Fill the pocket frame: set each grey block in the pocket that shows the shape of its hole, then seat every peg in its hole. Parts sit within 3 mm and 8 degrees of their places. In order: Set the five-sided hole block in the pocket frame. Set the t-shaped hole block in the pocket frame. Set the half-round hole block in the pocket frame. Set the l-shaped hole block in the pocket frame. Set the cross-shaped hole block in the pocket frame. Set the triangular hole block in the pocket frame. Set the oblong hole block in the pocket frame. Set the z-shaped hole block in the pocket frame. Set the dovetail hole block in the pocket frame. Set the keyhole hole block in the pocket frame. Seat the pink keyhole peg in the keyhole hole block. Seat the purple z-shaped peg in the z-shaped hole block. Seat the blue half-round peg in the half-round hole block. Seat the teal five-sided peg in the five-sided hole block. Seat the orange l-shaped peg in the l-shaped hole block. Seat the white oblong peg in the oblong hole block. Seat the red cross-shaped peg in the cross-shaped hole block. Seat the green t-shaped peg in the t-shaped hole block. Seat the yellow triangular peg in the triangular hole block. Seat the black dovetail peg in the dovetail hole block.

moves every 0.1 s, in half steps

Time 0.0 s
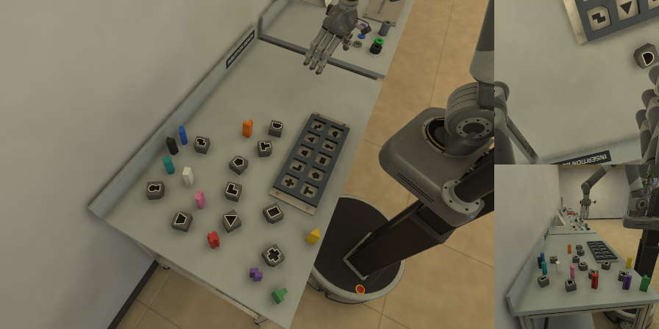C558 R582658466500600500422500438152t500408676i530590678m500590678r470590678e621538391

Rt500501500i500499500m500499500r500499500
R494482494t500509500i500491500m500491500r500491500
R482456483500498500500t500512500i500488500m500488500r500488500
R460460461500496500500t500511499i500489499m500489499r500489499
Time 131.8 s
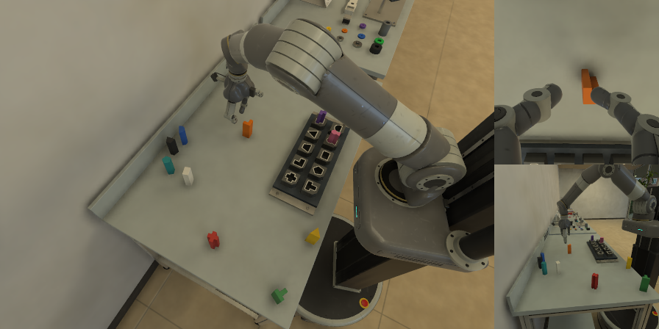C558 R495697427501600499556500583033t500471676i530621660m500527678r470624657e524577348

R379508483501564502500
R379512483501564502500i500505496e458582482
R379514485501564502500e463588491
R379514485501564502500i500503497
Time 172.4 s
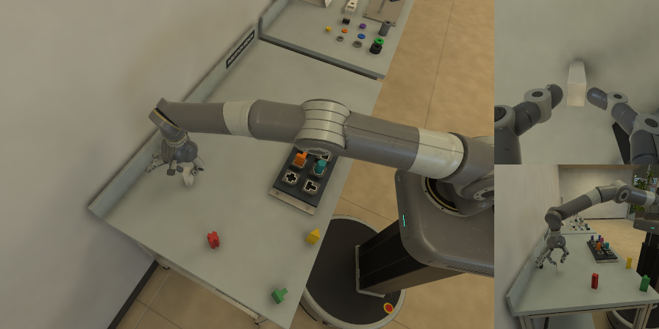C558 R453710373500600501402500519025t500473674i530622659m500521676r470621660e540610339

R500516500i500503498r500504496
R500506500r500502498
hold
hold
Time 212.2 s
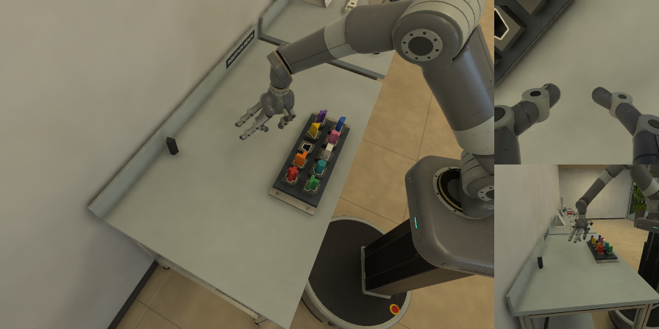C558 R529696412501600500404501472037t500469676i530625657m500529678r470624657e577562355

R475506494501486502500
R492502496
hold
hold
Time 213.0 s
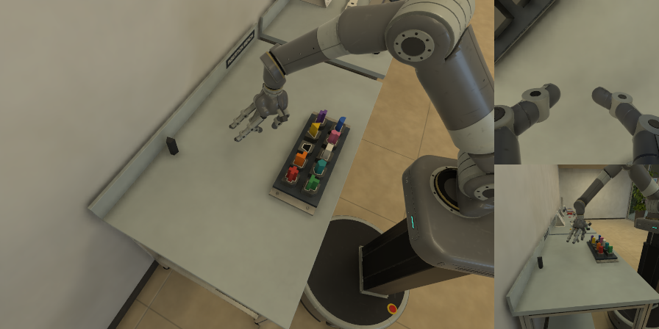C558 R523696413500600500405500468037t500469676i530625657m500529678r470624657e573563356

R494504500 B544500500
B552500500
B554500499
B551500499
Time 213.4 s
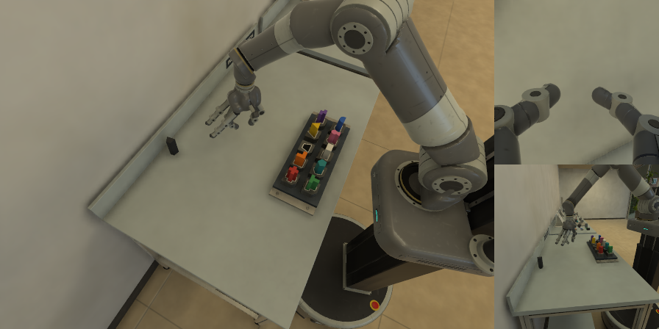C558 R501697417500600500405500468037t500469676i530625657m500529678r470624657e552563360

B542500500
B529500500
B514500500
hold
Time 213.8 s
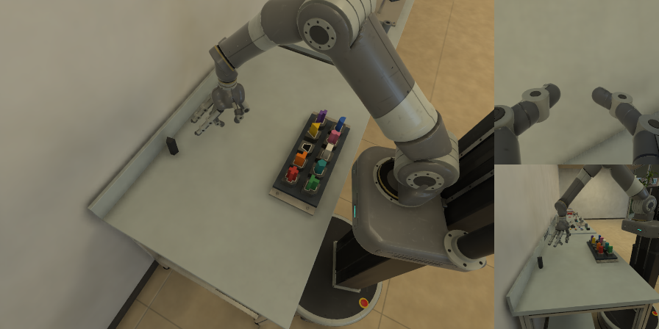C558 R490697419500600500405500468037t500469676i530625657m500529678r470624657e539563363

hold
hold
hold
R500484500
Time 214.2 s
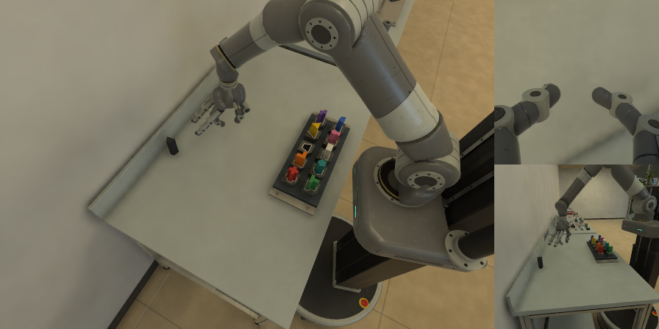C558 R490697419500600500405500468037t500469676i530625657m500529678r470624657e539563363

R500468500
R486466496500494500500
R463474491500484500500
R429488483500468500500
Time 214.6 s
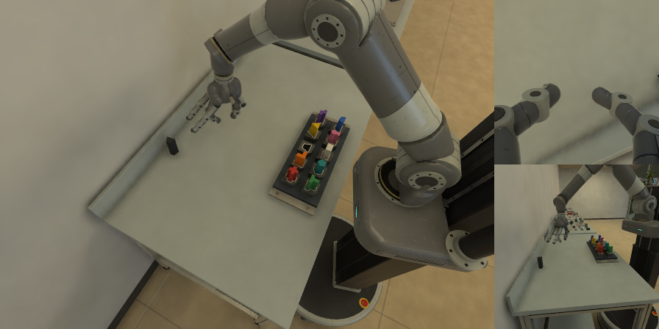C558 R485690418500600500408500460037t500469676i530625657m500529678r470624657e541561361

R403504475499456498500
R388520472499450498500
R383530471500448500500
R383532471501448502500
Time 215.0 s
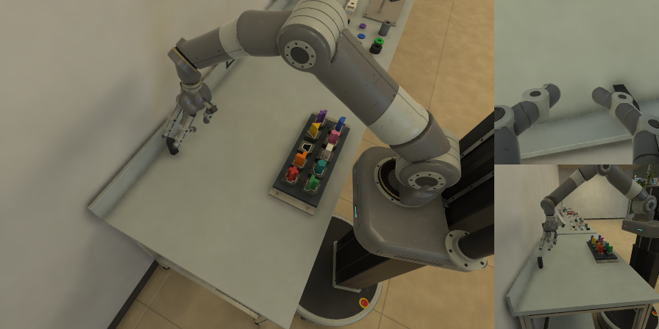C558 R460694412501600500430501428037t500469676i530625657m500529678r470624657e531573363

R385532470501448502500
R394530474501452502500
R406528478501458502500
R434518486499470504500
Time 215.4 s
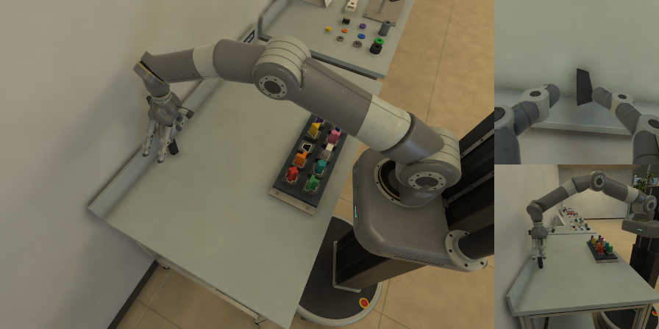C558 R438701406502600500459501409037t500469676i530625657m500529678r470624657e520594365

R461510492499482504500
R484504497
R496502499
R500500500500500500500
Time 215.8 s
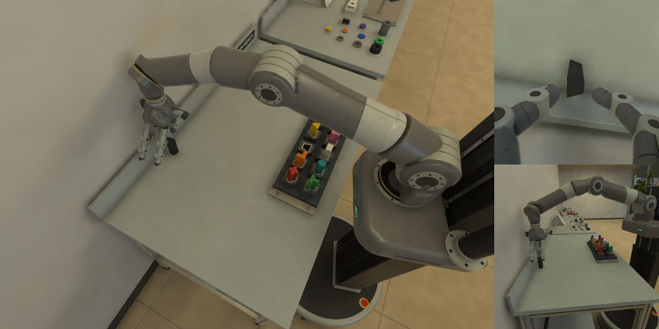C558 R435702405500600500464500407037t500469676i530625657m500529678r470624657e519599366

hold
hold
R497512503501502502500
R493526504
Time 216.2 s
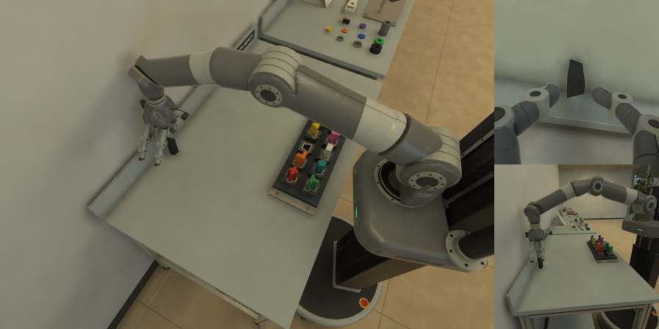C558 R434703406500600500464500407037t500469676i530625657m500529678r470624657e518600366

R493538504500502500500
R497538503
R501532502
R500520500
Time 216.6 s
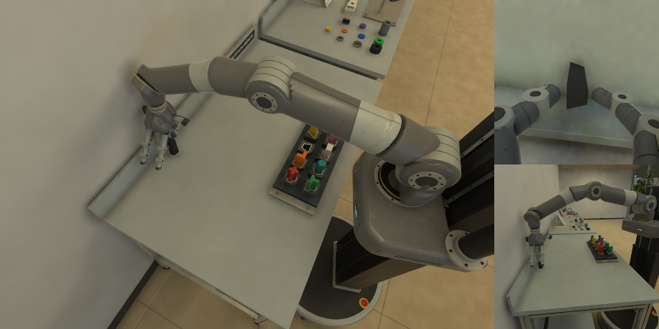C558 R434711406500600500463500407037t500469676i530625657m500529678r470624657e517606367

R499512498
hold
hold
hold
Rt500508500m500492500
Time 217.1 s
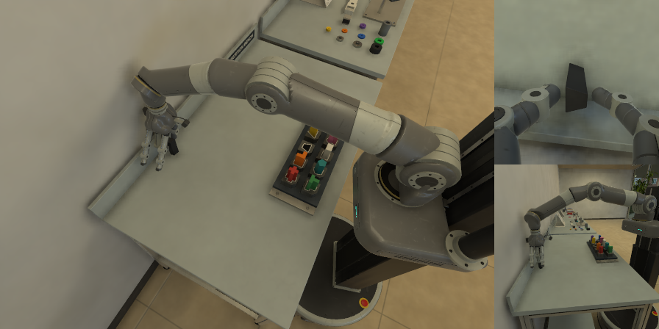C558 R433712406500600500463500407036t500469676i530625657m500528678r470624657e517607367

Rt500512500m500488500
Rt500512500m500488500
Rt500502499m500497499
Rt500505498i500497502m500490496r500496504
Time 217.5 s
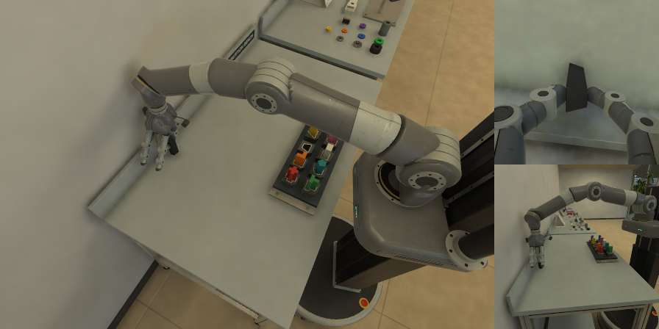C558 R433712406500600500463500407021t500476676i530625657m500521679r470624657e517607367

Rt500510495i500494505m500482492r500493506
Rt500514495i500492507m500479491
Ri500492506r500492506
R500496500t500514495i500492506m500479492r500492506
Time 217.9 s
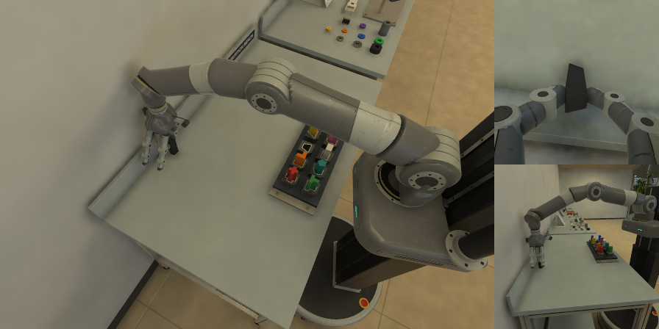C558 R433712406500600500463500407018t500478675i530615665m500519677r470616664e517607367

R500492500i500492506r500492506
R509484501500504500500i500492505r500492505
R527474499500510500500i500492505r500492505e510448486
R551468500500518500500i500494504r500492505
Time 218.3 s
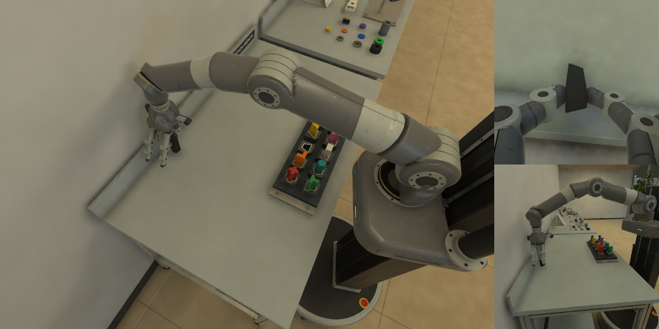C558 R437708406500600500458500409018t500478675i530606671m500519678r470606671e518601365

R571470500500526500500i500493504r500492505
R586472499500532500500
R601470500500536500500i500497501
R613466499499542498500i500498501
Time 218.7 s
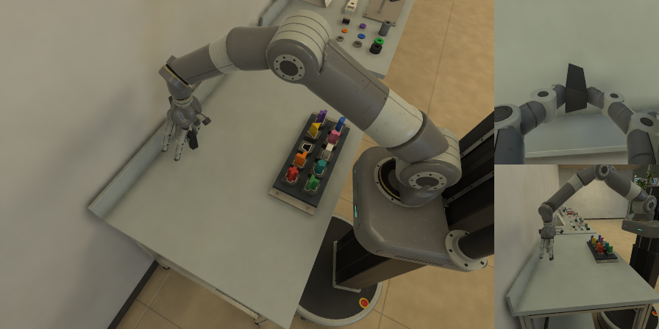C558 R458701406499600501436500423018t500478675i530600674m500519678r470600675e526580362

R624466499499546498500i500497501
R628466500499546498500
R628466500499546498500e558426472
R628464498499546498500i500497501e558434472
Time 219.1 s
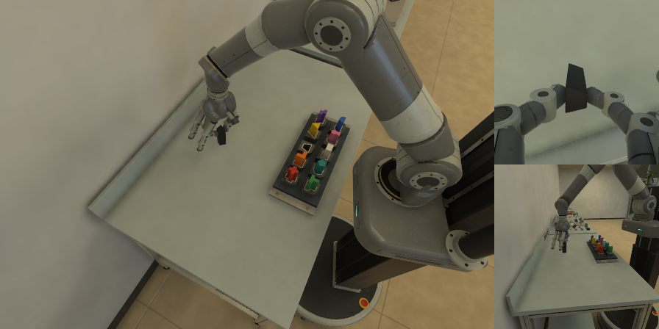C558 R486694406498600501413499451018t500478675i530597675m500519678r470600675e540560357

R628468498499546496500e562440477
R628472500497546497500e561448482
R629478502497546499500
R626486501499548498500
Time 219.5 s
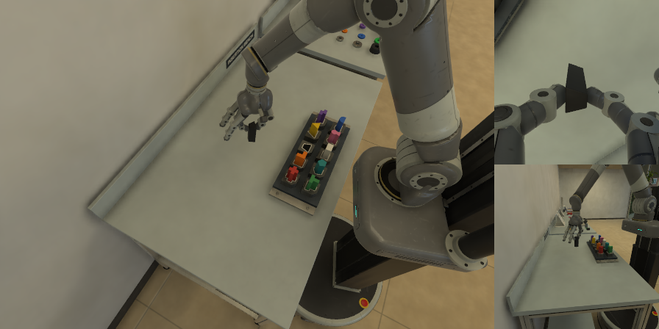C558 R514688406498600501401498485018t500478675i530595676m500519678r470600675e555547353

R628494500499548496500
R626498501499546496500
R627500502499546498500
R627500502499546498500
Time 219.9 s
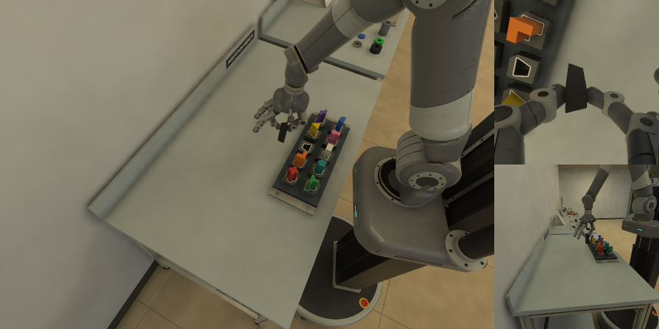C558 R543688406498600501402498521018t500478675i530595676m500519678r470600675e568540351

R620514500499544498500
R608532500499540498500
R580540501499530498500
R551538502499518498500
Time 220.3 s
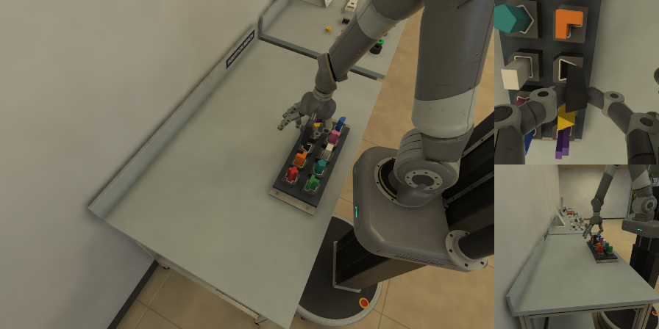C558 R563694406499600501411498546018t500478675i530595676m500519678r470600675e574539356

R525526500499508498500
hold
hold
R500498500
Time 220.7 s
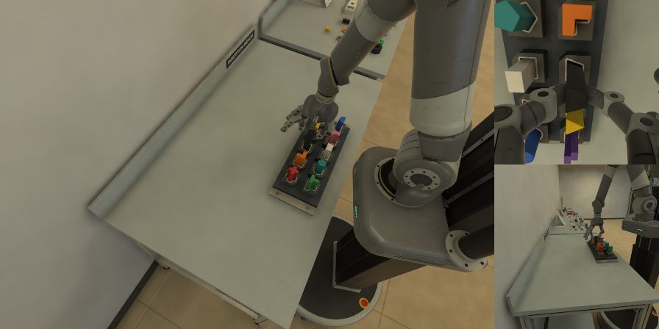C558 R565696406499600500412499548018t500478675i530595676m500519678r470600675e572540359

hold
hold
R501500502
hold
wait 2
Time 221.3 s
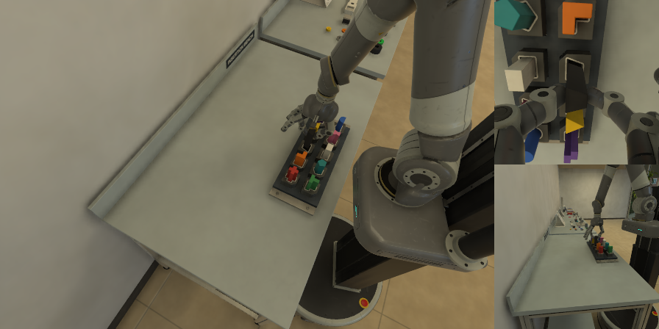C558 R565696406499600500412499548018t500478675i530595676m500519678r470600675e572540359

R499502498501500502500
R503506497501500504500
R503508497
R502510499
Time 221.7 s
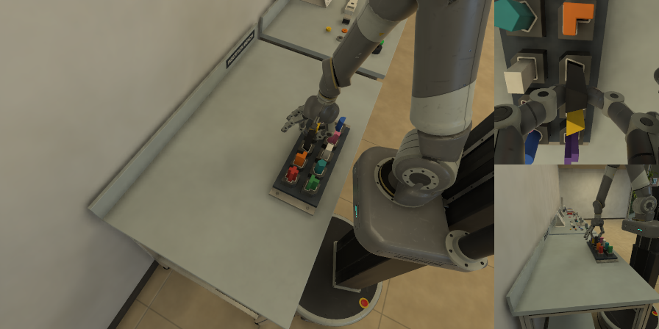C558 R566698406498600501412497548018t500478675i530595676m500519678r470600675e573541360

R499512498e488506508
R499510498
R500510500
R502510499
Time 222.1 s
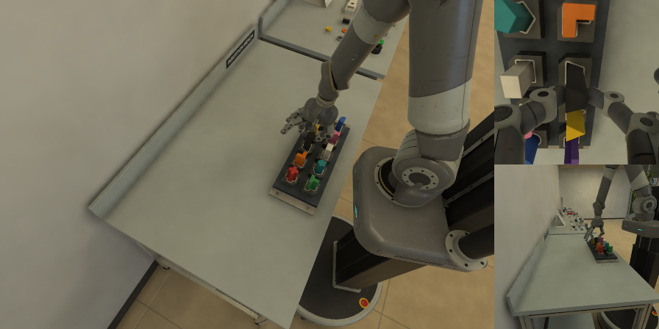C558 R566700405498600501412497548018t500478675i530595676m500519678r470600675e571542362

R500510500
R500512500
R500512500
R500510500
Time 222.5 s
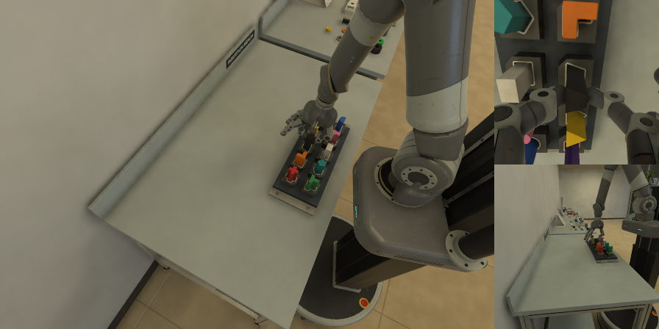C558 R566703406498600501412498548018t500478675i530595676m500519678r470600675e570543365

R500510500
R500510500
R500510500
R500510500
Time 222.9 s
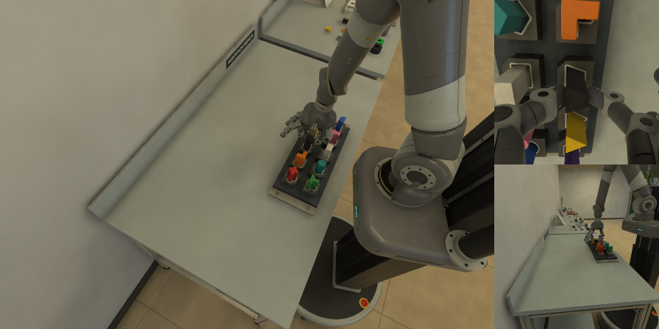C558 R566705406498600501412498548018t500478675i530595676m500519678r470600675e569545368

R500510500
R500510500
R500506500
R500500500
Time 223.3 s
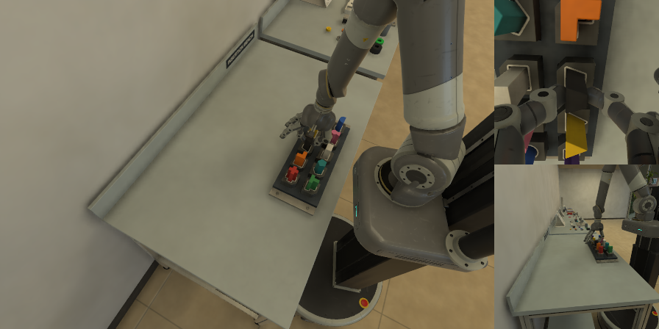C558 R566707406498600501412497548018t500478675i530595676m500519678r470600675e569545369

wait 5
Rt500512496m500480492
R500500500t500506498m500490496
R500498500t500499500m500500501
Rt500498500m500502500
R500496500t500497500m500502500
R500496500t500496500m500503499
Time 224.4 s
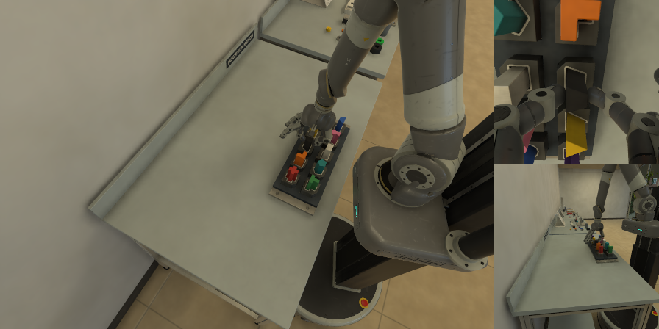C558 R566706406498600501412497548023t500475675i530595676m500522678r470600675e569545369

R500494500t500494500i500510495m500507500r500508495
R500490500t500496500i500517491m500506500r500514491
R500484500t500497500i500517490r500515490
R500478500i500516489r500515489
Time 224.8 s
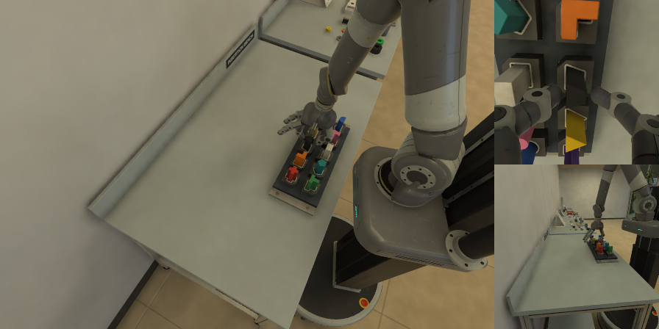C558 R566704406498600501412497548033t500471675i530609669m500527678r470611668e570544367

R500472500i500514489r500513490
R500468500i500511492
R499460503i500507495
R499436503i500503497r500502498
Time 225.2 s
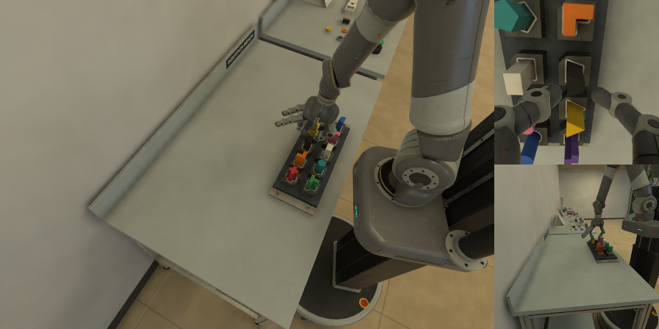C558 R566696406497600501412497548035t500470675i530624658m500528678r470623658e573540359

R500410500
R501404497i500501499r500501499
R502414499i500505496
R501438502i500505496
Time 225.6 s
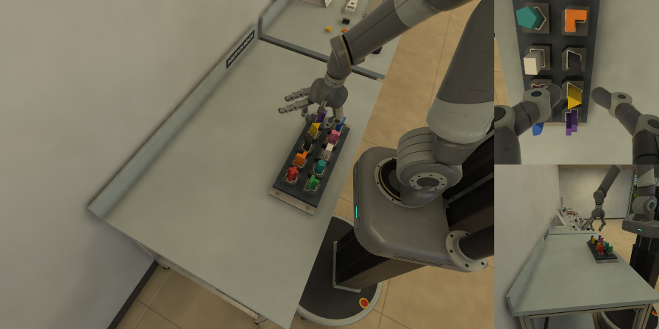C558 R566677405497600501412496548035t500470675i530622659m500528678r470624657e591533345

R499462503
R498484501
hold
R500500500
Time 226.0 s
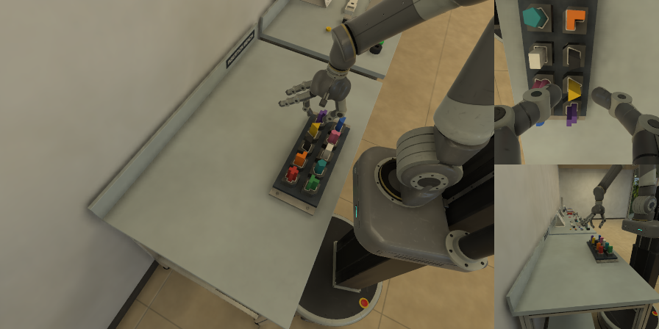C558 R566672406497600501412497548035t500470675i530624658m500528678r470625657e597532343

hold
hold
hold
hold
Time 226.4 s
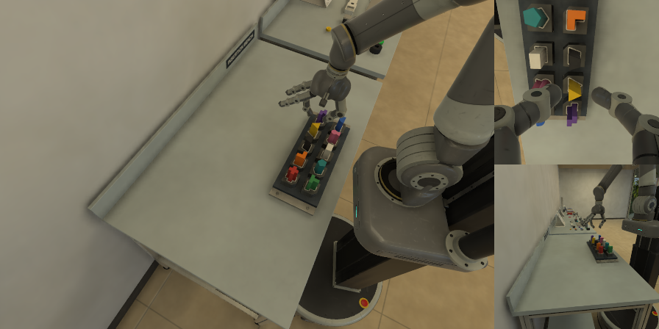C558 R566672406498600501412497548035t500470675i530624658m500528678r470625657e597532343

hold
hold
hold
hold
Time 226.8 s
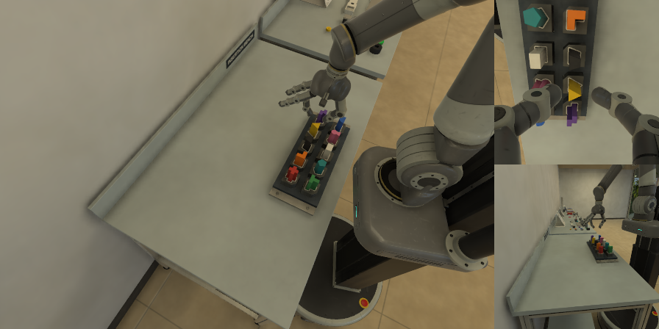C558 R566672406498600501412497548035t500470675i530624658m500528678r470625657e597532343

done
